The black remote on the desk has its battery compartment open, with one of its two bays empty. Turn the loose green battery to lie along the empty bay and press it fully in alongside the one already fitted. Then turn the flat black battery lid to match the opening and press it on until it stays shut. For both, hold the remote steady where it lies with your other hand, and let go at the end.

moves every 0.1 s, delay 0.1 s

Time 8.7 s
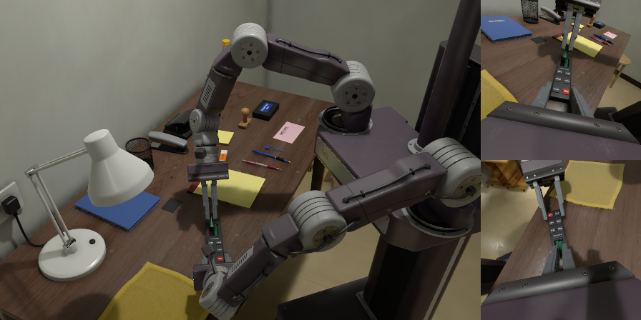C538 R482717467507580440401500489009e508607507 L486725439492554584599500510043e538647396

R500499500500501500500
hold
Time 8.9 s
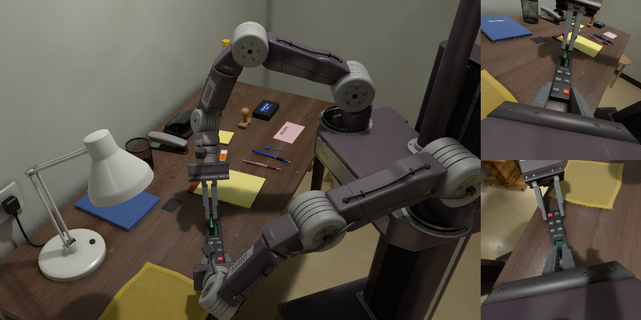C538 R482717467506580440401500490009e508606507 L486725439492554584599500510043e538647396

hold
hold
R501504494
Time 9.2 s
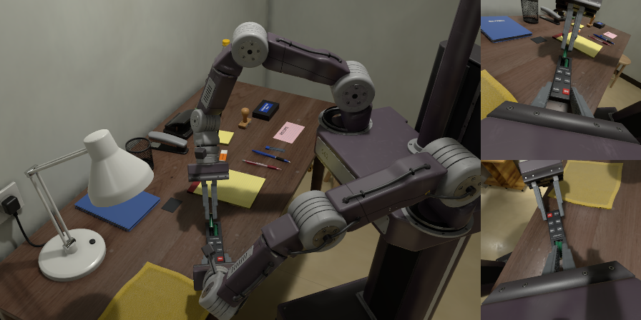C538 R482717467506580440400500490009e508606507 L486725439492554584599500510043e538647396

R501509490
R501510491
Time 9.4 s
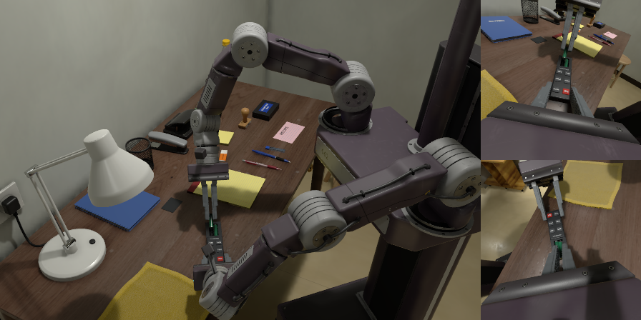C538 R482718465506580440400500490009e507608505 L486725439492554584599500510043e538647396

R502509495
R502508499
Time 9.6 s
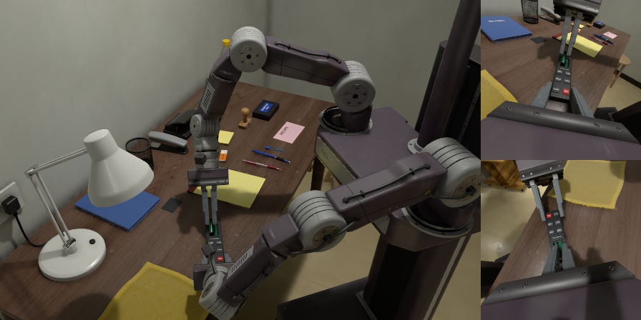C538 R482720464506580440401500490009e507609505 L486725439492554584599500510043e538647396

R501507500
R501504500
